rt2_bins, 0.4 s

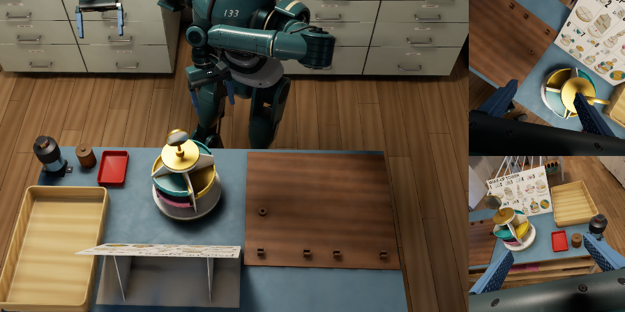R 358 -260 406, 66 51 -56, 60 -80 -2, 110. L 391 187 390, 25 35 -90, 82 -58 0, 88. Base. Camera 1139 787 1527, -46 -33 -82, -56 83 -2

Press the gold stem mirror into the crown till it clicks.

1 128 128 128 128 128 128 0 128 128 128 128 128 128 50 128 128 128
